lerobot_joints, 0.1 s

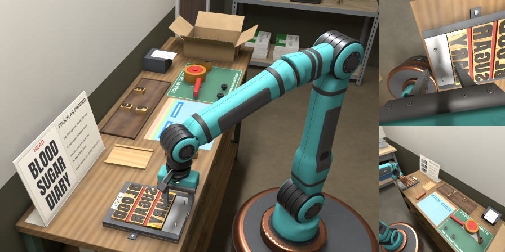R joints -21 -5 115 0 69 134, 553 189 64, 0 1 -100, 92 -39 0, 62. Camera 662 1046 942, -13 -81 -57, -99 14 2
{"j1.pos": -20.8, "j2.pos": -5.0, "j3.pos": 115.3, "j4.pos": 0.4, "j5.pos": 69.2, "j6.pos": 133.8, "grip.pos": 56}

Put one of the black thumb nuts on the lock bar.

{"j1.pos": -17.1, "j2.pos": -8.0, "j3.pos": 116.8, "j4.pos": 0.5, "j5.pos": 70.9, "j6.pos": 122.6, "grip.pos": 38}
